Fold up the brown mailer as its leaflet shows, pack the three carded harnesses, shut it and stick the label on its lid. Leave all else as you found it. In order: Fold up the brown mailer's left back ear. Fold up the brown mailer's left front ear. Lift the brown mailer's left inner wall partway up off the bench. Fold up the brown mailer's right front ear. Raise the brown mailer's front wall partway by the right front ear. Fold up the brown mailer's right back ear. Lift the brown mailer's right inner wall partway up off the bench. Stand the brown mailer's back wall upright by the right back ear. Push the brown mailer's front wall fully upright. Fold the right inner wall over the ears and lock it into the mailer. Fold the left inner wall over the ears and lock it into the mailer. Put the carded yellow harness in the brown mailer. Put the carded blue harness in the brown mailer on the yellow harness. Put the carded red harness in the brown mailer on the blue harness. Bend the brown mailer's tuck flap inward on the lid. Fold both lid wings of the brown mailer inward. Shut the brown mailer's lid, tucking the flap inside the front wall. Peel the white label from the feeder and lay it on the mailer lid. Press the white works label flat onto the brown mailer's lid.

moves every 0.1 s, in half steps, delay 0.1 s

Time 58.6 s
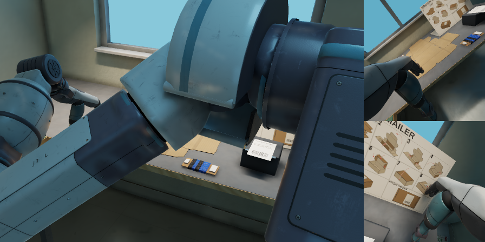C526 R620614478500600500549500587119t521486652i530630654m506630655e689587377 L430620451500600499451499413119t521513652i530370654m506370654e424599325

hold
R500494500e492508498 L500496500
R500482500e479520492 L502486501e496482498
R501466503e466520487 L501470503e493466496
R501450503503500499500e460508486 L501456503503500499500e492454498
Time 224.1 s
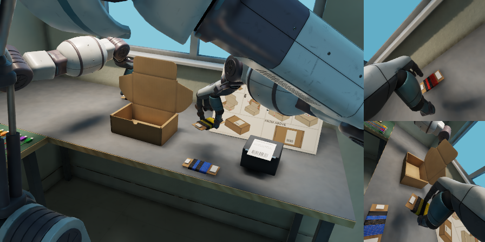C526 R529616480509599509434499575030t521526653i522596654m509556579e588551354 L439629582485599504472500404066t521500653i521384655m509445593e368575465

R389498540500466500500
R389498540500468500500
R390498539502468499500
R390498539501468502500
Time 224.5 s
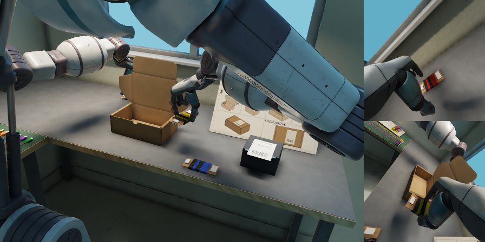C526 R507615488507599511418499558030t520526653i522596654m509556579e580560370 L439629582485599504472500404066t521500653i521384655m509445593e368575465

R391504543501472502500
R394506553501480502500
R400516560500488500500e434526588
R409522563e433522582
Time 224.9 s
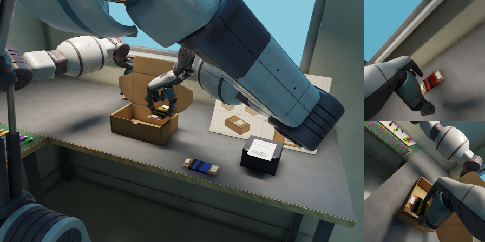C526 R485616497504599513409498541030t520526653i522596654m509556579e569567388 L439629582485599504472500404066t521500653i521384655m509445593e368575465

R431542553
R454564537
R480580518
R495584505
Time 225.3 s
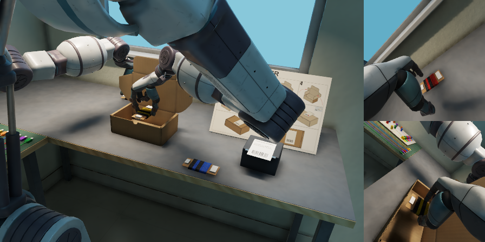C526 R470624508504599512408499539030t520526653i522596654m509556579e556571401 L438629582485599504472500404066t521500653i521384655m509445593e368575465

R502572501
R502556499
R500540500
R501534498
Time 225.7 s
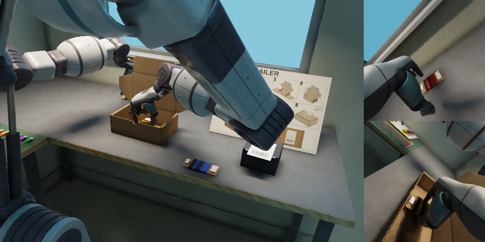C526 R469638509504599512408498539030t520526653i522596654m509556579e552576400 L439629582485599504472500404066t521500653i521384655m509445593e368575465

R500520500
hold
R502506499t502516497i502481497
hold
